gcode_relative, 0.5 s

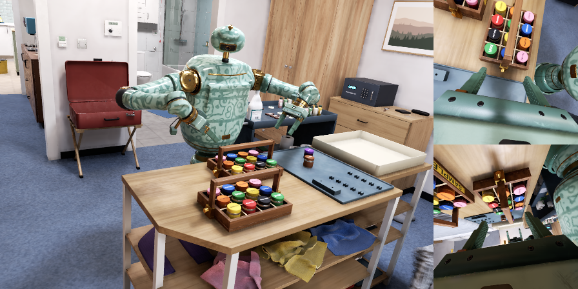R 422 -336 194, 9 74 -67, -99 11 -1, 80. L 469 66 185, -6 -56 -83, -99 11 0, 80. Base. Camera 1375 -1127 617, -71 62 -35, 63 77 10

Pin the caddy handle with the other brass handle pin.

M2
